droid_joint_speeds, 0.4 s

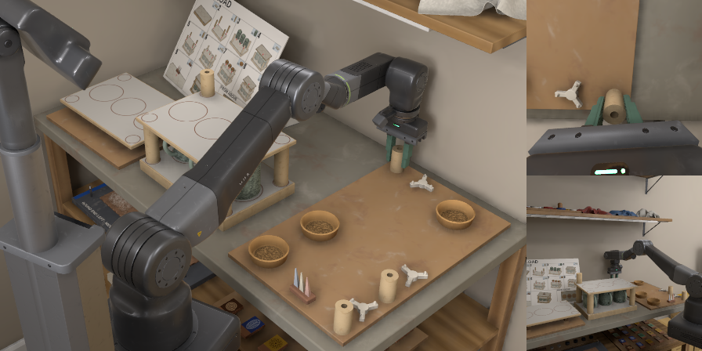R joints 11 77 21 0 82 3, 795 -207 44, 0 0 -100, 24 97 0, 33. Torso joints 498. Base. Camera -771 -671 1142, 72 38 -58, 47 -88 1

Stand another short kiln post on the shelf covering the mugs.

[-0.06, -0.28, 0.13, 0.00, 0.15, 0.03, 1.00, 0.000, 0.000, 0.000, 0.000]
